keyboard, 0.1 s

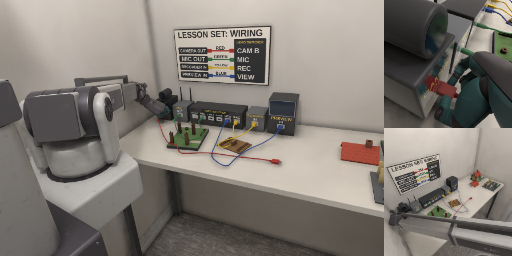R -213 560 1385, 6 87 49, 94 12 -33, 0, tips 18 33 104, 20 63 104, 7 33 70, -8 29 64, -17 31 56. Base. Camera 596, -3 43 90, 100 8 0

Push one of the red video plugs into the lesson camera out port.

> ring 0 -1 -1
